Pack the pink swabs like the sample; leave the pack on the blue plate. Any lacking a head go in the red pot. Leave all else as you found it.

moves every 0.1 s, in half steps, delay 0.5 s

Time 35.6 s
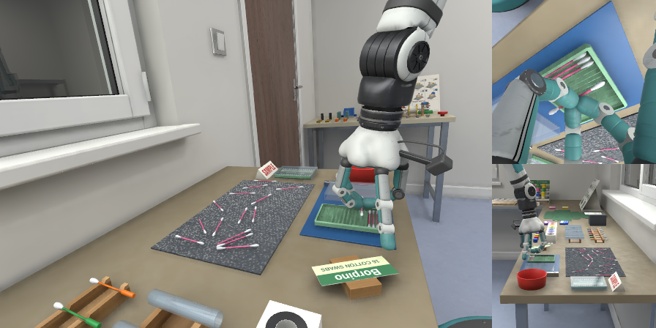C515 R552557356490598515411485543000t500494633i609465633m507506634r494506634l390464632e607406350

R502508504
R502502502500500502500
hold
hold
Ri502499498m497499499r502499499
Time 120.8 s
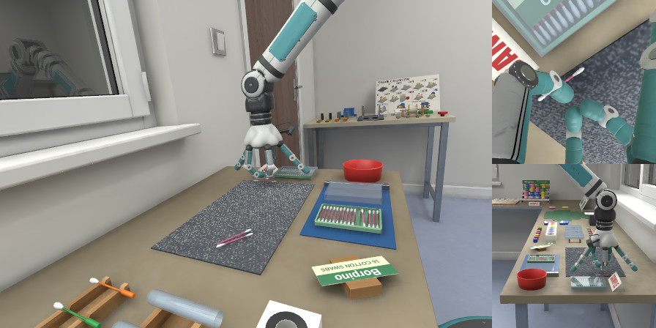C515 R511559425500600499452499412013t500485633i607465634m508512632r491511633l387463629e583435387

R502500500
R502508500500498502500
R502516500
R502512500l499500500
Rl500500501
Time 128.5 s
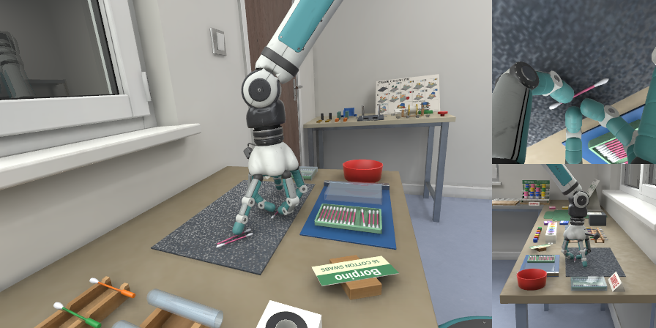C515 R514562374505600498589494455013t500486633i612463629m509512633r491512632l387463629e582426363

R473406490502500504500
R482440495
R494474500500500502500
R500494500
hold
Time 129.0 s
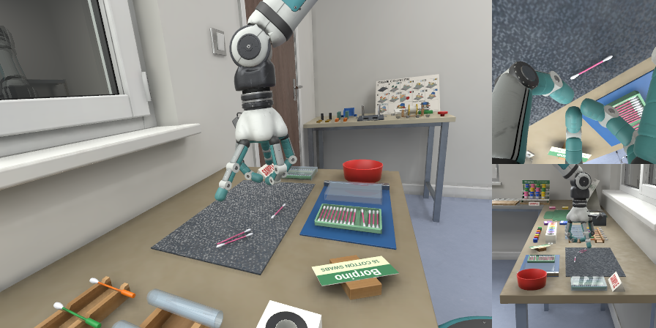C515 R507538371500600500589499455013t500486632i612463629m509512633r491512632l387464629e590418360

hold
R508496499500506500500t500496500m502503500r498503500
R512492499500514500500t500492500m504505500r496506500
R518484497502524500500t500490500m506508500r494508500
R524478496504536502500t500489500m507509500r493509500
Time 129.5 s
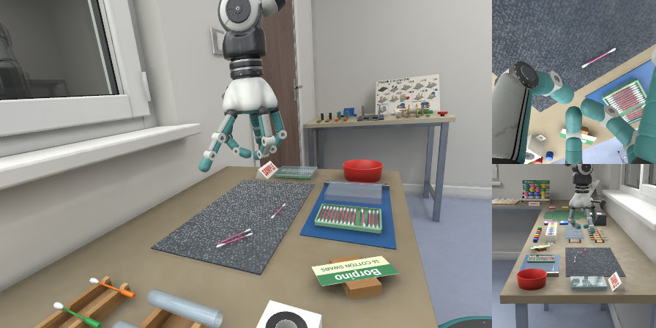C515 R504531370499600500589501455013t500486632i612463629m509512633r491512632l387463629e592416359

R533470493504552502500t500489501m507510501r493510501
R541464491504564500500t500488505m507510505r493510505
R547458488506574500500t500489509m507510509r493510509
R551454488506582500500t500490510m507510511r495507509
R555452488506588498500t500491509m506508509r493510510
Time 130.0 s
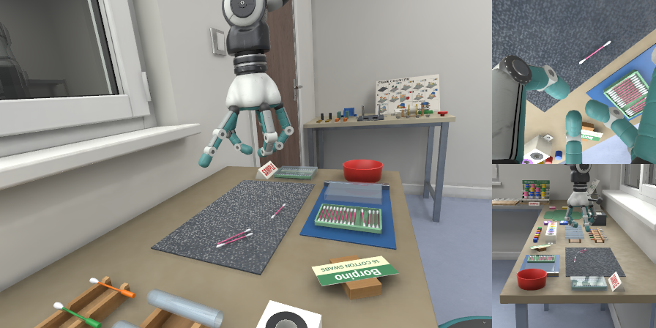C515 R507528370499600501580502439031t500476632i612463629m514519632r486519632l387463629e596413359

R555454488506590496500t500491506m507509506r493510507
R555452488506588496500t500490503m507509503r493511504
R555452490504588494500t500489501m507510501r493510501
R555452492502590494500t500488500m507510500r493510500
R553452492502590494500t500486500m507510500r493510500
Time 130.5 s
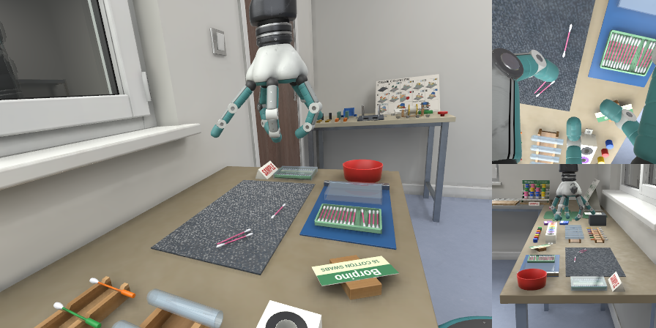C515 R520517367501600507519507402066t500459643i612463629m525534644r476533643l387463629e609405356

R555452490503588492500t500487500m507510500r493510500
R555454492501586492500t500487500m507510500r493509500
R549458494500580494500t500488500m507510500r493509500
R543462493498570494500t500488500m507510500r493509500
R537470495498556494500t500488500m507510500r493510500
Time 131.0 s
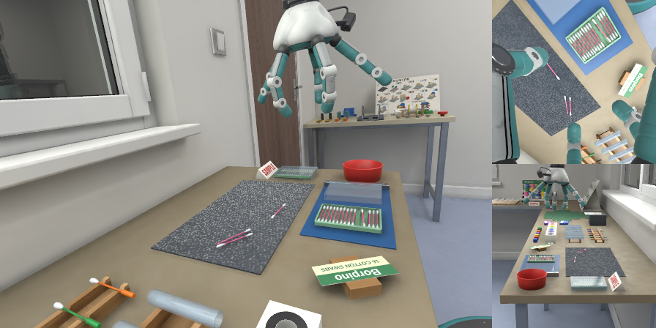C515 R535504364511599506439512422101t500442647i612463629m535547647r466548647l387463629e621401354

R528476498498544496500t500488500m507509500r493510500
R518484499498530498500t500490500m507509500r493510500
R512490499500516498500t500492500m505508500r494508500
R508496501500506498500
R504498500m501502500r499501500
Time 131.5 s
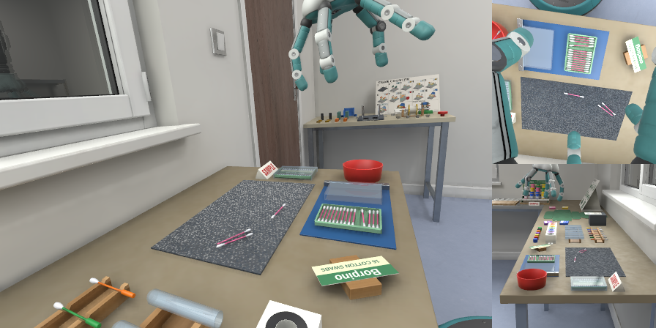C515 R547494362518598496404516476134t500424647i612463629m544561647r456560647l387463629e630398354

Rt500499500
hold
Rt500502500m499498500r501499500
R502504500500494502500t500506500m497495500r503496500
R504514498500486504500t500509500m495493500r505494500
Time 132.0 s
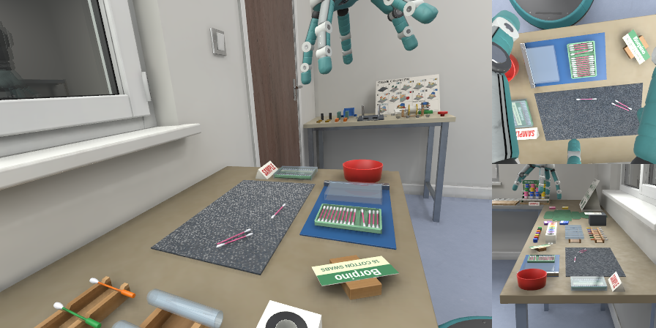C515 R550491361519598492402518495158t500410647i612463629m553573647r447573647l387463629e635398354

R506528496502472506500t500511499m494492499r506492499
R504542494501458508500t500510499m494492499r506492499
R507560493499442510500t500507499m494492499r505492499
R509574493497430512500t500505500m494492500r506492500
R509580491497422514500t500505500m494491500r506491500
R509584491495418514500t500506500m493490500r507491500
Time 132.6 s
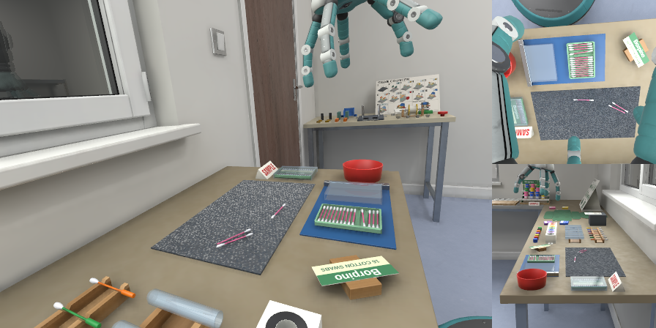C515 R551495361517598495403516483146t500419647i612463629m548566647r452566647l387463629e635397354

R509584491493418511500t500507500m493490500r507491500
R509584491491418511500t500508500m493490500r507491500
R509584493489418509500t500508500m493490500r507490500
R509584493489418507500t500508500m493490500r507490500
R509582493488422505500t500508501m493490499r507490500
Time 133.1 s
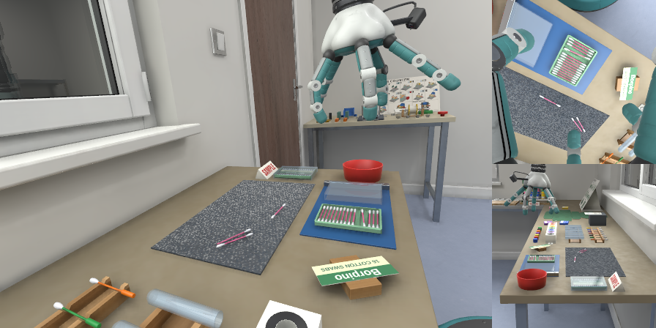C515 R552515358508600500433505426118t500430646i612463629m538553646r461553647l387463629e633398353

R507576493488426505500t500508501m493491495r507490496
R506564494490438503500t500509500m493491491r507490491
R506550496492450501500t500510500m493491489r507491489
R504532498494466500500t500511497m497496494r503496494
R502518498496480500500t500512493m497496494r502497494
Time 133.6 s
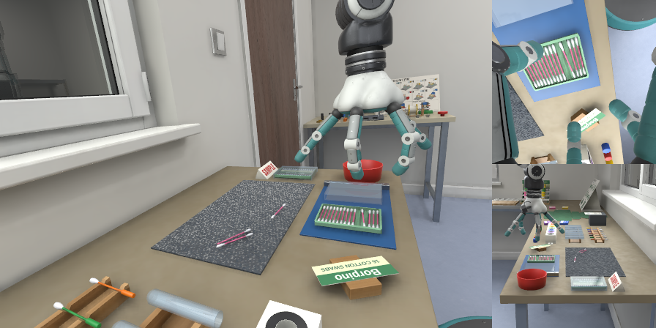C515 R553539356503600493505493400087t500442646i612463629m528539646r471540647l387463629e620401355

R502506498t500512490r502497496
R502500500t500511489
Rt500507496m499498499
Rt500505500i498501502m496495497r504495497l504501503
Rt500498501i500500499m500500501r500500499l499500500
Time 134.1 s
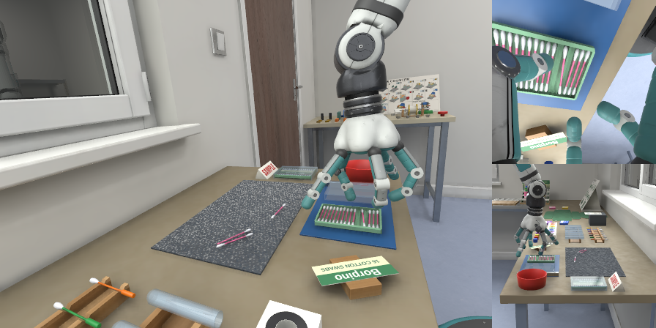C515 R554552354506599488545486412058t500457644i612463629m520527635r480528636l387463629e608406356

R502500500t500501497i501500499m501501500
R504514500t500503496i499501501m499499499r501498499l500500501
R504528500t500501497i501500499m501501500r499501501l499500499
R502530500
R502524502
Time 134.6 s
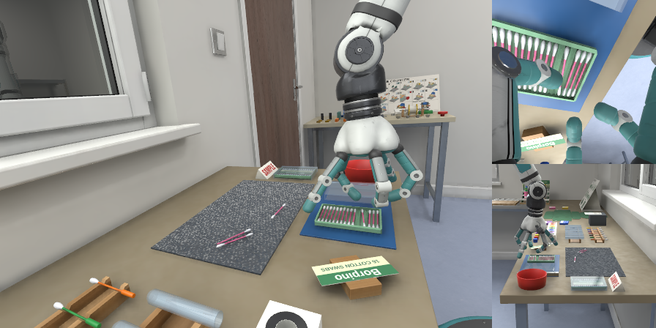C515 R554552354506599487545486412043t500469637i611464631m516523631r483523631l390464631e608406356

R502516502
R504508500
R502504500
R502502500
R504500498
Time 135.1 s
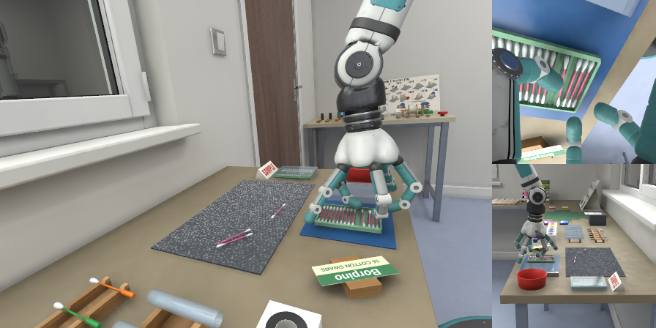C515 R554559354506599487545486412046t500469633i612464629m518525632r482525632l388464629e602409357

R508498497
R510498497
R510498497
hold
R504496500
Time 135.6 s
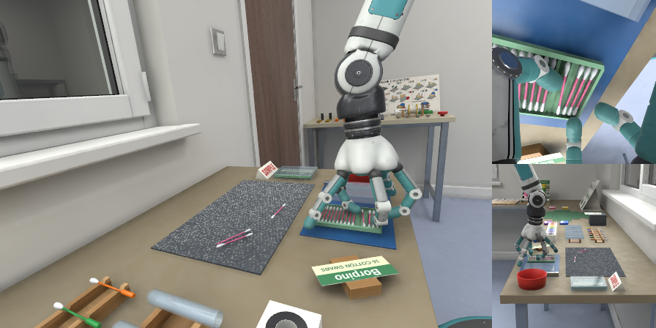C515 R554560354506599487545486412046t500469633i612464629m518525632r482525633l387464629e601410357

R502490500
R502484500
R498478504
R489472507
R485470509
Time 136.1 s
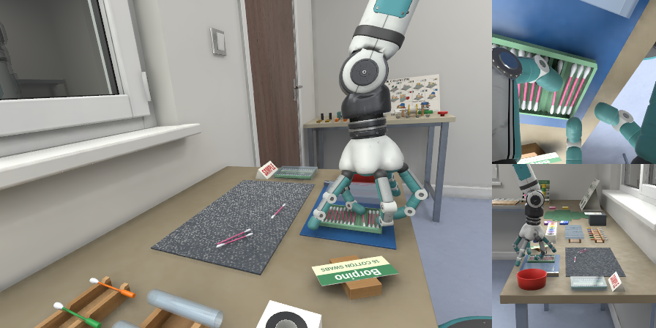C515 R556560353506599487545486412046t500469633i612464629m518525632r482525633l387464629e602409357

R485474509
R492484505
hold
hold
R502498500
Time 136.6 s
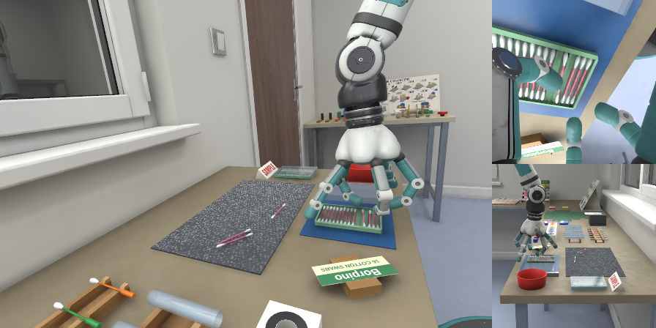C515 R554554355506599487545486412046t500469633i612464629m518525632r482525633l387464629e606407357

hold
R504498500504488500500
R510500501508472501500
R516502501512452501500
R520502504516434503500
R522514502518432505500
R518536501513444507500
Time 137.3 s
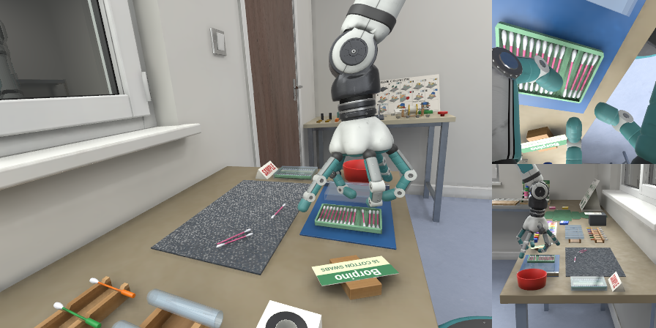C515 R552552355507599489549487414046t500469633i612464629m518525632r482525633l387464629e607407357

R512542501508464505500
R506528502
R504512502
R502504500
R502502500
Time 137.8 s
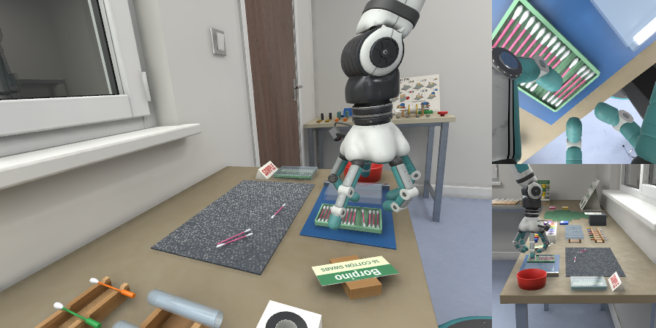C515 R556555356505600505584498446046t500469633i612464629m518525632r482525633l387464629e608406353

hold
R502500500
hold
hold
hold
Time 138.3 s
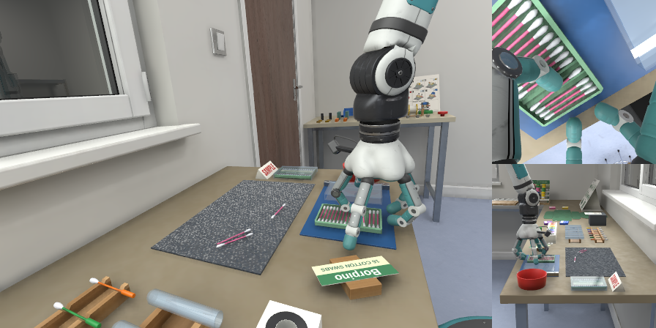C515 R557561356503600507589500455046t500469633i612464629m518525632r482525633l387464629e603409352

hold
R506500500
hold
R506498498
R508498499
R508498499
R504498498
hold
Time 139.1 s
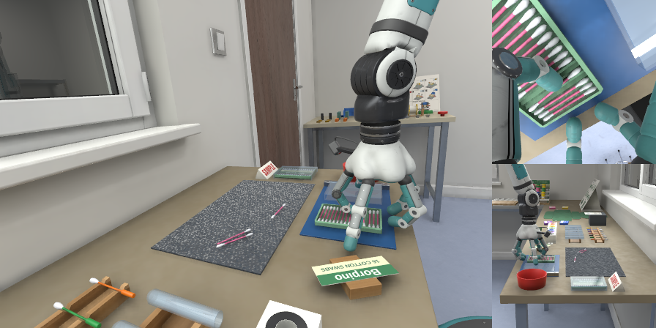C515 R558562356503600507589500455046t500469633i612464629m518525632r482525633l387464629e603409352

R500496502
R498492502
R496484504
R492480505
R487476509
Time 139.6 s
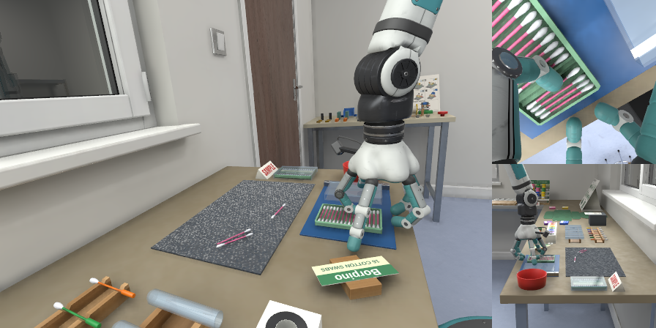C515 R559562356503600507589500455046t500469633i612464629m518525632r482525633l387464629e603408352

R483474511
R489482507
hold
hold
hold
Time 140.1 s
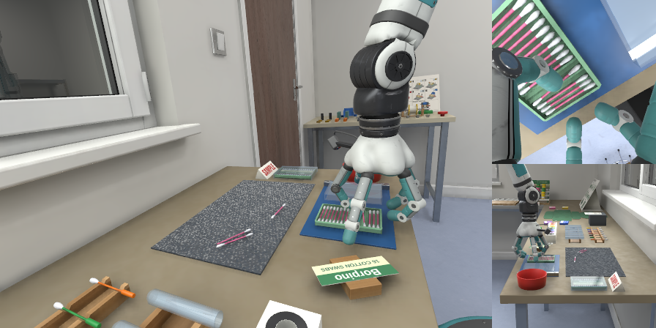C515 R556558357503600507589500455046t500469633i612464629m518525632r482525633l387464629e606407353

hold
R502500500
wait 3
R514512497
R522524496
R518522497
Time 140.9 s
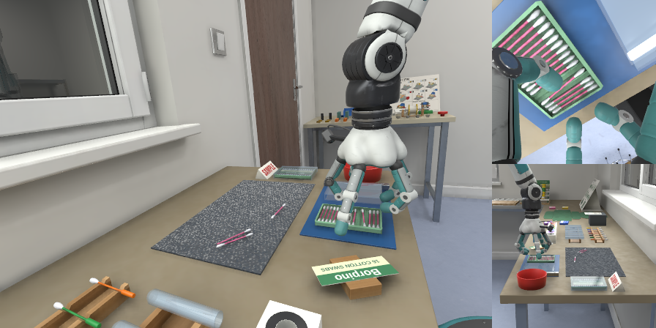C515 R555556358503600507589500455046t500469633i612464629m518525632r482525633l387464629e606407353

R508516501
R502510500
R500506500
hold
hold
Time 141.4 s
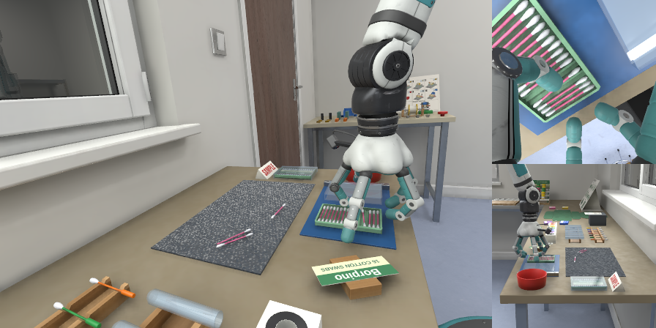C515 R558560357503600507589500455046t500469633i612464629m518525632r482525633l387464629e604408353

R504498500
hold
R506498498
R508498499
R508500497
R508500497
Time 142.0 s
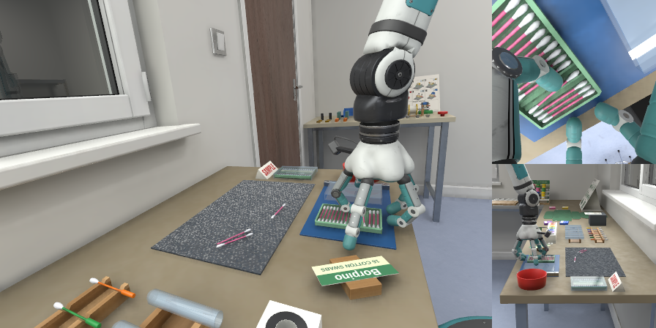C515 R558562357503600507589500455046t500469633i613464629m518525632r482525633l387464629e603409353

R508498499
hold
hold
hold
hold
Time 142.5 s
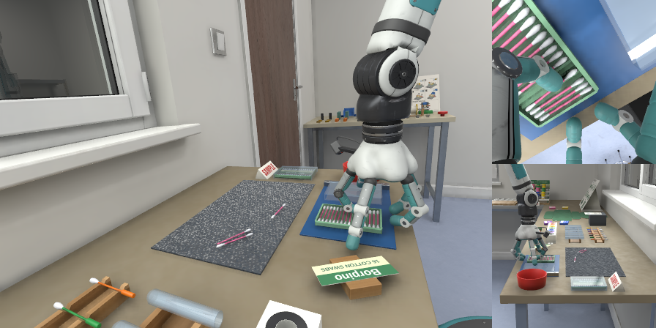C515 R559562357503600507589500455046t500469633i613464629m518525632r482525633l387464629e603408352

hold
hold
hold
hold
hold
